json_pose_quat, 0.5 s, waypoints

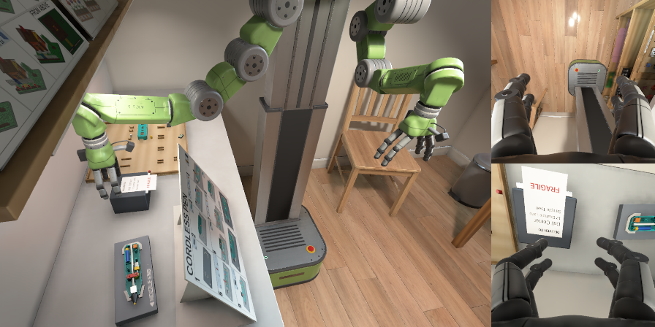R 211 -703 141, 0 1 -100, 99 13 1, 73, tips 19 -45 146, 18 44 147, -18 44 147, -18 -44 147. L 348 172 239, 0 0 -100, 0 -100 0, 126, tips 18 74 147, 18 -74 147, -18 -74 147, -18 74 147. Base. Camera 887 -479 734, -75 21 -63, 23 97 5
{"right": {"position": [0.211, -0.703, 0.141], "rotation": [0.003, -0.658, -0.753, -0.006], "gripper": 0.073, "thumb": [0.019, -0.045, 0.146], "index": [0.018, 0.044, 0.147], "middle": [-0.018, 0.044, 0.147], "ring": [-0.018, -0.044, 0.147]}, "left": {"position": [0.348, 0.172, 0.239], "rotation": [0.000, -1.000, 0.000, 0.001], "gripper": 0.126, "thumb": [0.018, 0.074, 0.147], "index": [0.018, -0.074, 0.147], "middle": [-0.018, -0.074, 0.147], "ring": [-0.018, 0.074, 0.147]}, "base": [0.000, 0.000, 0.000]}

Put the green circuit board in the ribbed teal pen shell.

{"right": {"position": [0.064, -0.756, 0.171], "rotation": [0.008, -0.655, -0.756, -0.010], "gripper": 0.074, "index": [0.018, 0.045, 0.147], "middle": [-0.018, 0.045, 0.147], "ring": [-0.018, -0.045, 0.147]}, "left": {"position": [0.347, 0.172, 0.240], "rotation": [0.000, -1.000, 0.000, 0.000]}}
